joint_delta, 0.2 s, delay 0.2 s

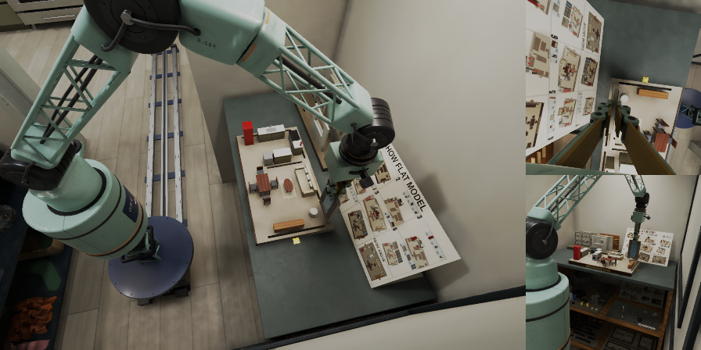R joints 19 44 83 3 54 74, 869 -276 193, 0 4 -100, -100 9 0, 7. Torso joints 176. Base. Camera 540 -605 949, 14 52 -84, 96 -28 -1

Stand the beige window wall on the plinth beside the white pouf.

R500502501500496500494 B500500500
